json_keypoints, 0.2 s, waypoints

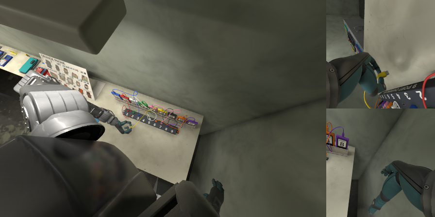R 251 -266 257, -1 0 -100, 100 0 -1, 96, tips 15 -12 123, 21 106 124, 4 106 125, -13 107 122. L 85 302 71, 79 -32 -53, 55 74 38, 4, tips 18 -33 106, 19 -59 109, 7 -45 62, -10 -43 56. Base. Camera 191 42 969, 19 25 -95, 80 -59 0
{"right": {"points": [252.2, -265.6, 377.2, 192.8, -265.9, 257.9, 308.8, -265.7, 256.5], "thumb": [14.9, -12.0, 123.1], "index": [21.1, 105.6, 124.2], "middle": [3.9, 106.3, 125.3], "ring": [-12.5, 106.7, 121.6]}, "left": {"points": [-10.0, 340.4, 134.2, 91.5, 311.3, 75.8, 78.0, 293.3, 66.4], "thumb": [18.2, -32.8, 106.4], "index": [18.5, -59.3, 108.8], "middle": [6.7, -45.1, 62.3], "ring": [-10.2, -43.0, 55.7]}, "base": [0.0, 0.0, 0.000]}

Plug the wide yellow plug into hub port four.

{"right": {"points": [252.1, -265.7, 377.1, 192.7, -266.0, 257.8, 308.7, -265.8, 256.4]}, "left": {"points": [-2.1, 339.7, 125.2, 105.4, 310.8, 79.4, 96.3, 294.3, 72.7], "thumb": [18.2, -39.8, 102.4], "index": [20.0, -50.4, 103.9], "middle": [6.7, -45.1, 62.2], "ring": [-10.2, -42.4, 56.0]}}
